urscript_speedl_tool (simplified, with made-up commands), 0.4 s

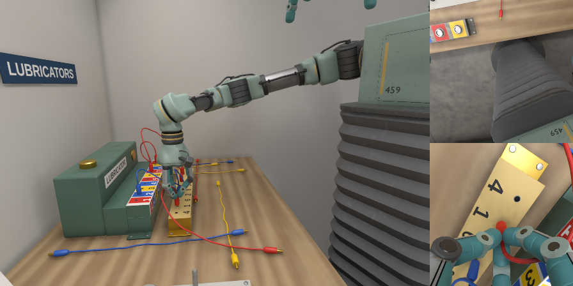R -120 301 657, 0 100 0, -100 0 -7, 3, tips 0 -8 146, 9 5 147, -8 5 147. L 196 -134 489, 0 100 0, -41 0 91, 142, tips 0 82 147, 71 -41 147, -71 -41 147. Base. Camera 384, -1 23 97, 100 3 0

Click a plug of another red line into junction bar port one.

right: speedl(in_tool([0.000, -0.001, 0.037, 0.00, 0.00, 0.00]), a=5)
right: rq_move(255)
right: set_thumb([0.000, 0.000, 0.000])
right: set_index([0.000, 0.000, 0.000])
right: set_middle([0.000, 0.000, 0.000])
left: speedl(in_tool([-0.001, 0.000, 0.000, 0.00, 0.00, 0.00]), a=5)
left: rq_move(0)
left: set_thumb([0.000, 0.000, 0.000])
left: set_index([0.000, 0.000, 0.000])
left: set_middle([0.000, 0.000, 0.000])
set_base([0.000, 0.000, 0.000])
